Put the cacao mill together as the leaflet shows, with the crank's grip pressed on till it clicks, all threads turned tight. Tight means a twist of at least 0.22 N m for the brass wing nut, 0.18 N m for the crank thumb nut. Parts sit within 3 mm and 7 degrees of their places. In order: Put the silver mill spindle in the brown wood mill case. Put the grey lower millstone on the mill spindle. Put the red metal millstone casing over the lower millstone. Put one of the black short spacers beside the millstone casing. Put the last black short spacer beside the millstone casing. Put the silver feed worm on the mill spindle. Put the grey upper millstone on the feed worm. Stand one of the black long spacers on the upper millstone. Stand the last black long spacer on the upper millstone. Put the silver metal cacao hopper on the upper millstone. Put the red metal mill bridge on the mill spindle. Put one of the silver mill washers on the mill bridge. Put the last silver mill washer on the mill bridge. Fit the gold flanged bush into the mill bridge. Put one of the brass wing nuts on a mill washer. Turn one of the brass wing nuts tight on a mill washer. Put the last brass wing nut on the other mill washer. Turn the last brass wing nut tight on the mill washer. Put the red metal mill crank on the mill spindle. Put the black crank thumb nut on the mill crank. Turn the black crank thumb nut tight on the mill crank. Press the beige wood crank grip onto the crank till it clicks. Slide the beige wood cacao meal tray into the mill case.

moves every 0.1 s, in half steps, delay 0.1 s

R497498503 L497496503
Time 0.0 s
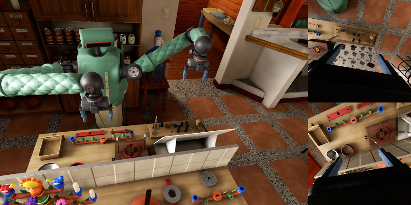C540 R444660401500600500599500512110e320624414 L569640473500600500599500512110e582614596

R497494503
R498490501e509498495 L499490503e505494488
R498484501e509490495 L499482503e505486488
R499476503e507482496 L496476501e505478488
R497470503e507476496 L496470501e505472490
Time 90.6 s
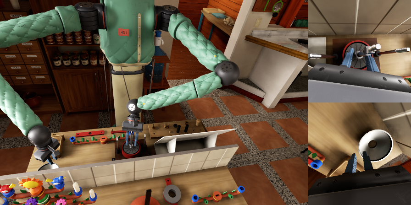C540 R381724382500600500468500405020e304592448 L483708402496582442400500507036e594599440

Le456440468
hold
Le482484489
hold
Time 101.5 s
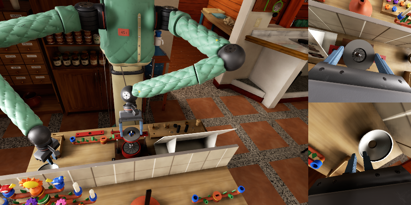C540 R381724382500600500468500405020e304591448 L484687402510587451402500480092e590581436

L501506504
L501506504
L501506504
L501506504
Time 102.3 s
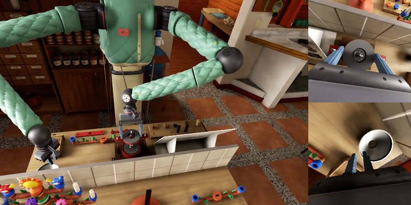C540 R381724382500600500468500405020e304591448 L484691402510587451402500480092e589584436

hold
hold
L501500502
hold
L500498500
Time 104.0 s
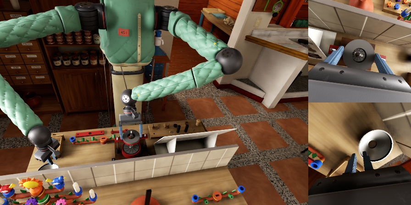C540 R381724382500600500468500405020e304591448 L484692402510586451402500480092e589584435

L503496503
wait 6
L501496502
hold
hold
L503496503
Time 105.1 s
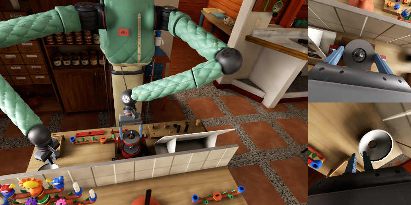C540 R381724382500600500468500405020e304591448 L484692402510586451402500480092e589584436

L503500503
L501518504e490512495
L499536504
L501550504
L501552504
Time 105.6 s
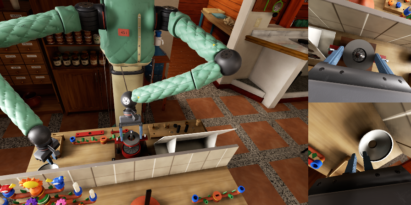C540 R381724382500600500468500405020e304591448 L484698402510586451402500480092e587589435

L503554503
L503548503
L501534504
L501520504
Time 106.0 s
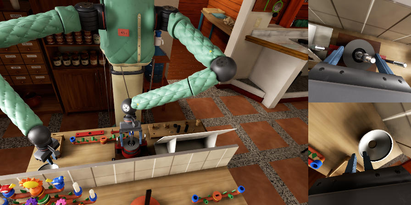C540 R381724382500600500468500405020e304591448 L484709402510586451402500480092e586597435

hold
hold
hold
hold
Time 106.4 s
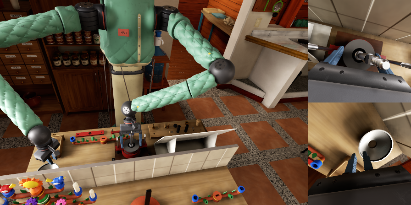C540 R381724382500600500468500405020e304591448 L484711402510586451402500480092e586597435

L501498504500502500511
hold
L503496503500500500500
hold
L501494502
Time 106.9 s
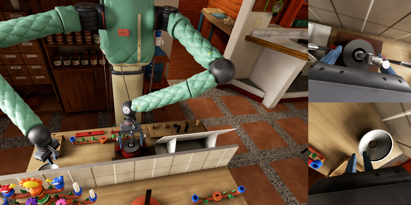C540 R381724382500600500468500405020e304591448 L484711402510587451402500481103e586597435

L501480502
L501460502
L501438504
L501424504e508448498
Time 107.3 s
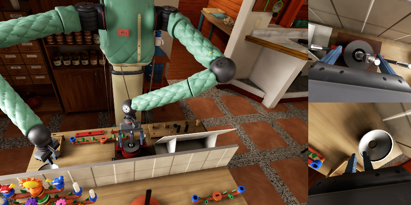C540 R381724382500600500468500405020e304591448 L484706402510586451402500481103e587593435

L501404502e506436498
L503396503500498500500e509434501
Re511508488 L508392506e517432507
L516400512503498501500e525434513
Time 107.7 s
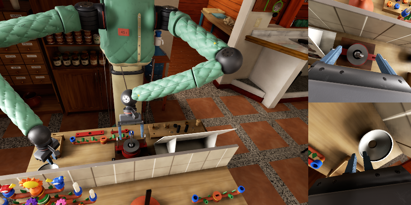C540 R381724382500600500468500405020e304591448 L484687402510586451402500480103e591578436

L539428523507494502500
L560462537509490501460
L581490550511488503460
L591504555514486504460
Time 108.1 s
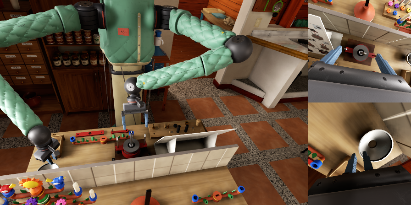C540 R381724382500600500468500405020e305591447 L493674408511589455403500475100e603571443

L599524561516484505460
L607540566516482505469
L613548571516482505500e588528577
L613550571517482507500e583522583
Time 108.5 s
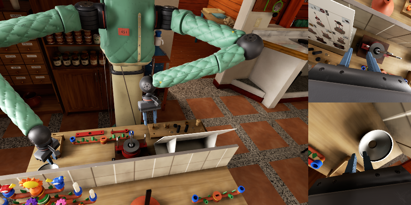C540 R382724382500600500468500405020e304591448 L514680420512594467407500464036e622575458

L610552570517482507500
L610552568517482507500
L613554571518482509500
L610552570518482509500
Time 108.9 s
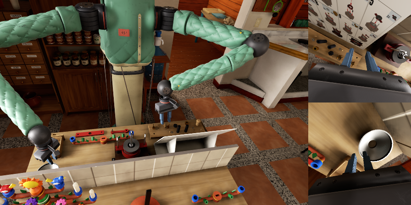C540 R381724382500600500468500405020e304592448 L537692434511597480412500453036e640580480

L610554570516480510500e564516608
L608556568516482510500e554510602
L605562565514482510500
L592564557513484508500
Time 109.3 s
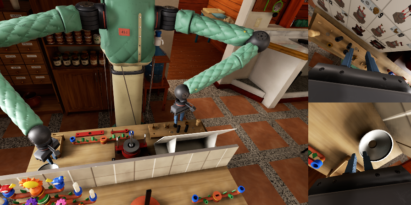C540 R382724382500600500468500405020e304591448 L559703448505600493419500441036e653583504

L571552545510488505500e527530571
L550536532506492504500e519534561
L532526521503496503500e513536546
L524520515503496501500e506534532
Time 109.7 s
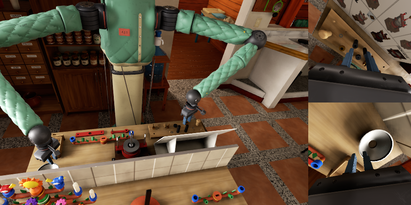C540 R382724382500600500468500405020e304592448 L573714456501600499424500435036e658589519

L511512509
hold
L500498500
hold
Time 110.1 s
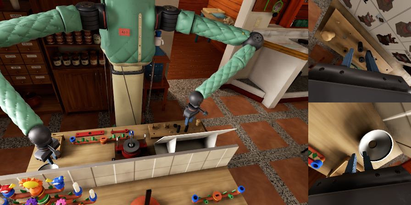C540 R382724382500600500468500405020e305592447 L575716458500600500425500434036e659592522

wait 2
L499498503
L498498501
L498498501
hold
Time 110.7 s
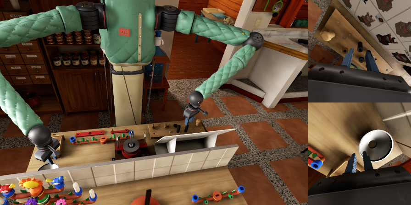C540 R382724382500600500468500405020e304592448 L575716457501600500425500434036e658592522

hold
hold
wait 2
L499526503e496530495
L499552503e493546490
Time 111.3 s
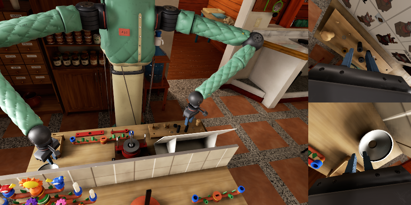C540 R381724382500600500468500405020e304592448 L574718457501600500425500434036e658594522

L499554504
L501538502
L501518502
hold
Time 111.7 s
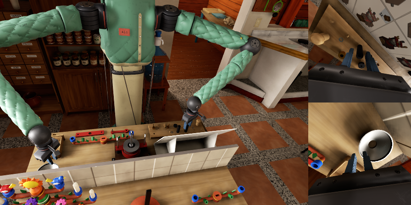C540 R382724382500600500468500405020e305592447 L575727457501600500425500434036e657599520

L499498503
L499498503500500500473
hold
hold
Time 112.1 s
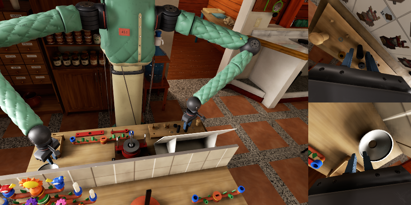C540 R381724382500600500468500405020e304592448 L574727458501600500425500434019e657600520

hold
hold
hold
L501478502
L499456503
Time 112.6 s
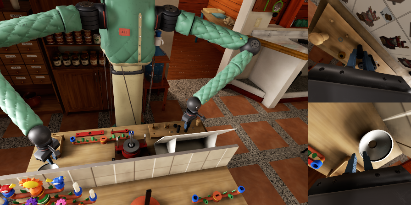C540 R382724382500600500468500405020e304592448 L574726457501600500425500434018e657599520

L494434500
L486426494
L464418478e498474473
L442420464e485480440
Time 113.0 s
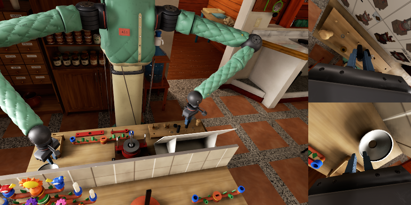C540 R382724383500600500468500405020e304592448 L572713456500600500425500434018e658595523

L426424452e478484419
L415428445e469486403
L406438442e458492389
L398446436e449494380
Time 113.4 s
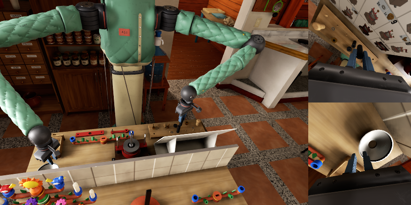C540 R382724382500600500468500405020e305592447 L554697444501600500425501434018e652591504

L395454435e440496377
L395454433e431494377
L393456434e426494381
L395458435e423498390
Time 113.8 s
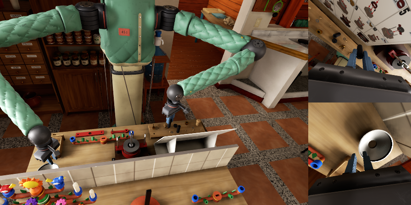C540 R381724382500600500468500405020e304592448 L532688430501600500425501434018e639589479

L395454435499500503500e419496398
L397450434e416488403
L408452441
L427460454
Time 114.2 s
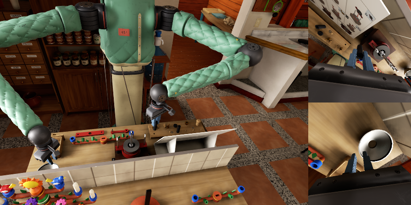C540 R381724382500600500468500405020e304592448 L510678416500600500425500434018e623587460

L443476466
L459490475
L477498486
L487498494
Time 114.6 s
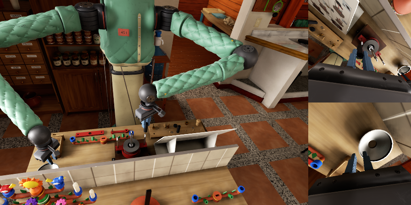C540 R381724382500600500468500405020e304591448 L501676410500600500425500434018e615587453

L495504497
L500508500
hold
L501500504
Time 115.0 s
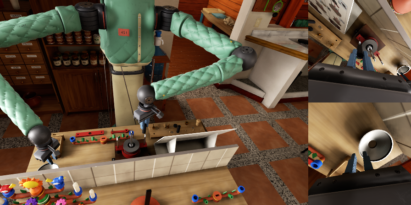C540 R381724382500600500468500405020e304591448 L500677409500600500425500434018e614588452

L501498504
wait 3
L503498503
hold
L503498503
hold
hold
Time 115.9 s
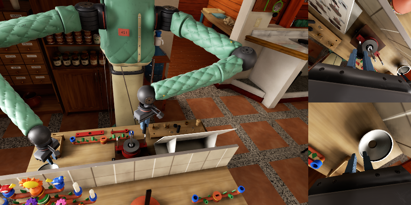C540 R381724382500600500468500405020e304591448 L500677409500600500425500434018e614588452

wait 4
L504498501
L508498498
L510500497
L510500497
L508502498
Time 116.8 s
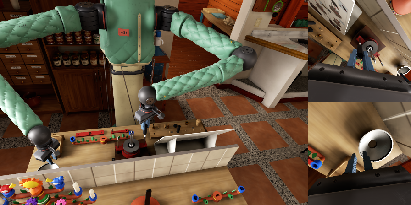C540 R381724382500600500468500405020e304591448 L501678408500600500425500434018e615588453

L504506501
L501508504
L501510504
L501508502e489502491
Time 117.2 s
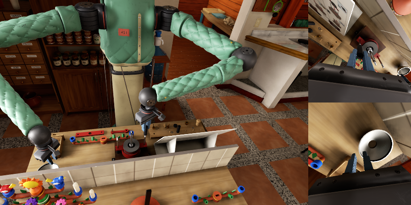C540 R381724382500600500468500405020e304591448 L502680408500600500425500434018e615589453

L503510501e489502491
L503508501e489510493
L501510504
L501508504
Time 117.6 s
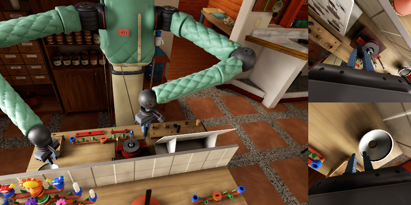C540 R381724382500600500468500405020e304592448 L502682408500600500425500434018e614590453

L501508502
L501508502
L501508502
L503508503
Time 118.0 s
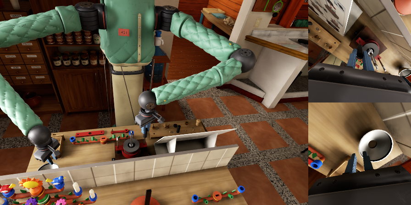C540 R381724382500600500468500405020e304592448 L502684408500600500425500434018e614591452

hold
hold
hold
L501516504
L501538502
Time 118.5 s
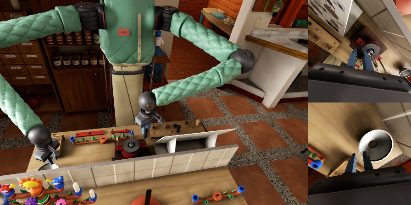C540 R381724382500600500468500405020e304591448 L502685408500600500425500434018e614592453

L501550504
L501550502
L501548502e482528491
L501544504
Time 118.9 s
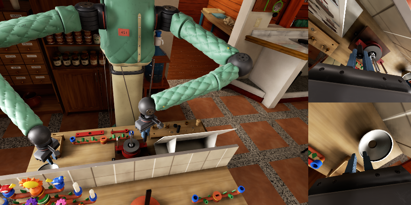C540 R381724382500600500468500405020e304592448 L502696408500600500425500434018e612598452

L501530504
L503520503
L503506501
hold
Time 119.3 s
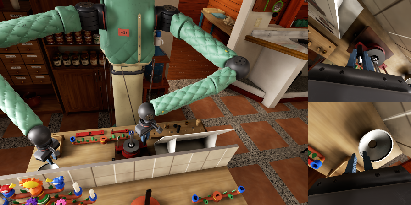C540 R381724382500600500468500405020e304592448 L502702408500600500425500434018e611601452

hold
L501498504500500500513
hold
hold
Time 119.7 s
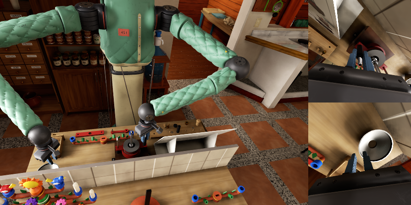C540 R381724382500600500468500405020e304592448 L502702408500600500425500434031e611601452

L503496501
L503486501
L501466502
L501444504
